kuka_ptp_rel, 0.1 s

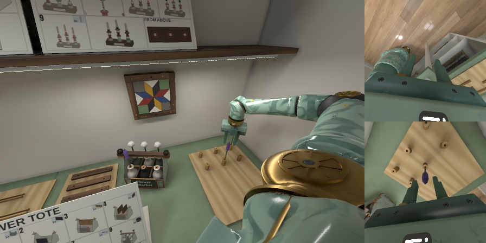R joints 68 101 -84 99 -111 82 -143, 285 -595 996, 0 0 -100, -89 -46 0, 38. L joints 98 93 -106 98 -120 94 -109, 343 557 1014, 0 1 -100, 100 6 0, 48. Torso joints 409. Base. Head -45 34. Camera 106 -63 1465, 59 -59 -56, -71 -71 0

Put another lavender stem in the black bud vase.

R: PTP_REL {A1 -0.52, A2 -0.72, A3 -0.90, A4 -0.74, A5 0.49, A6 -1.73, A7 0.55}
